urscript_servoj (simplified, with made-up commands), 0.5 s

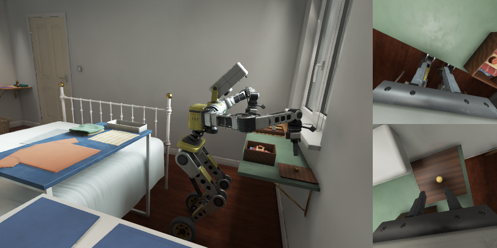R joints 99 41 -89 82 -92 89 -134, 554 -231 882, 20 -1 -98, -9 -100 -1, 46. L joints 121 47 -95 131 -63 89 -84, 293 141 917, 0 0 -100, 23 -97 0, 40. Torso joints 255. Base. Camera 315 -1432 1287, -30 92 -26, 94 33 6
right: servoj([1.7231, 0.7142, -1.5496, 1.4229, -1.6085, 1.5600, -2.3428])
right: rq_move(149)
left: servoj([2.1100, 0.8158, -1.6651, 2.2795, -1.0986, 1.5609, -1.4696])
left: rq_move(163)
set_torso([0.255])
set_base([0.000, 0.000, 0.0000])

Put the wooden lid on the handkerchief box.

right: servoj([1.6448, 0.7317, -1.6069, 1.3832, -1.6555, 1.4179, -2.4653])
left: servoj([2.1075, 0.8160, -1.6671, 2.2814, -1.1021, 1.5586, -1.4689])
set_torso([0.256])
